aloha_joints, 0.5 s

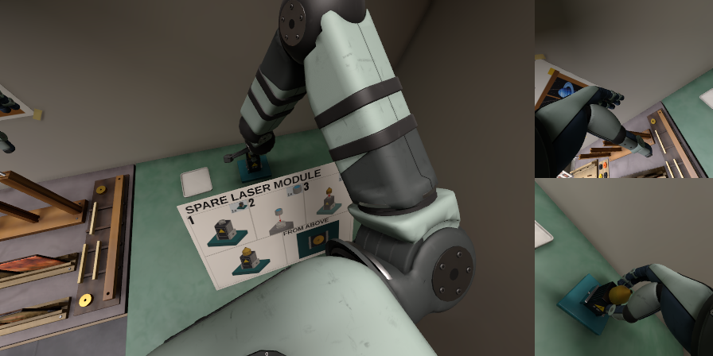R joints 128 1 14 116 26 21 23, 503 -190 109, -2 0 -100, 96 -28 -2, 37, tips 13 15 104, 20 65 106, 6 64 105, -8 34 53. L joints 168 -14 -21 103 -28 -28 11, 524 213 426, 0 0 -100, -100 0 0, 81, tips 13 10 103, 18 -89 104, 3 -89 105, -11 -90 102. Torso joints 769. Base. Head -29 60. Camera 113 -31 685, 43 -24 -87, -48 -88 0
[2.936, -0.249, -0.362, 1.801, -0.495, -0.493, 0.185, 1.00, 0.013, 0.010, 0.103, 0.018, -0.089, 0.104, 0.003, -0.089, 0.105, -0.011, -0.090, 0.102, 2.236, 0.025, 0.250, 2.031, 0.455, 0.369, 0.393, 0.45, 0.013, 0.015, 0.104, 0.020, 0.065, 0.106, 0.006, 0.064, 0.105, -0.008, 0.034, 0.053, 0.769, 0.000, 0.000, 0.000, -0.498, 1.051]

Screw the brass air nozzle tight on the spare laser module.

[2.935, -0.249, -0.362, 1.801, -0.494, -0.494, 0.184, 1.00, 0.013, 0.010, 0.103, 0.018, -0.089, 0.104, 0.003, -0.089, 0.105, -0.011, -0.090, 0.102, 2.218, 0.312, -0.007, 1.892, -0.348, 0.058, -0.949, 0.45, 0.013, 0.015, 0.104, 0.020, 0.063, 0.106, 0.006, 0.065, 0.105, -0.008, 0.034, 0.055, 0.769, 0.000, 0.000, 0.000, -0.498, 1.051]
